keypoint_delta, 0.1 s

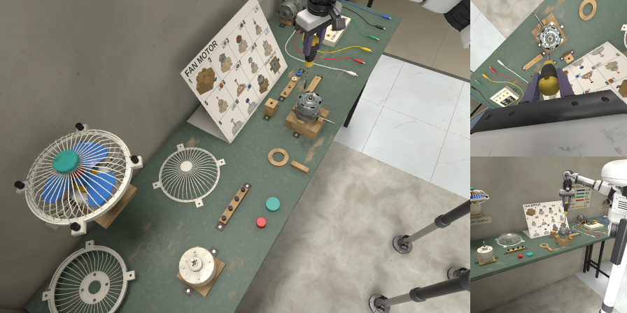R 179 617 701, 0 100 1, -82 0 -57, 31. Base. Camera 913, -5 87 50, 100 6 0

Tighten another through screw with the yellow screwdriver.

R499509500480500504522500491 B500500500
